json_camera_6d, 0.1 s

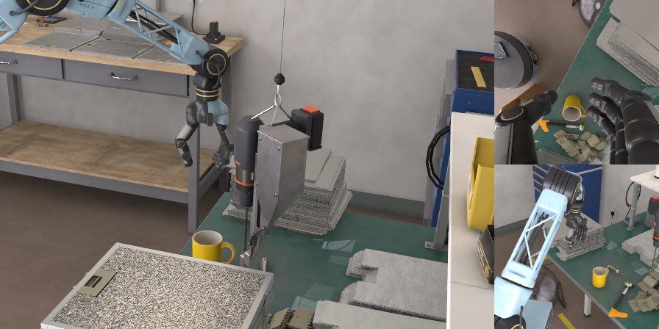R -114 -16 1802, -5 91 41, 98 -3 19, 57, tips 0 -47 176, 30 33 178, 0 33 178, -30 33 178. Camera 977, 4 -91 -41
{"arm": {"position": [-0.114, -0.016, 1.802], "rotation": [-0.184, -0.409, 0.894, 0.982, -0.028, 0.189], "gripper": 0.057, "thumb": [0.000, -0.047, 0.176], "index": [0.030, 0.033, 0.178], "middle": [0.000, 0.033, 0.178], "ring": [-0.030, 0.033, 0.178]}}

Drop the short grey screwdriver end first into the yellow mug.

{"arm": {"position": [-0.074, 0.026, 1.784], "rotation": [-0.132, -0.409, 0.903, 0.990, -0.014, 0.138], "gripper": 0.043, "thumb": [0.000, -0.035, 0.176], "index": [0.030, 0.030, 0.178], "middle": [0.000, 0.030, 0.178], "ring": [-0.030, 0.030, 0.178]}}
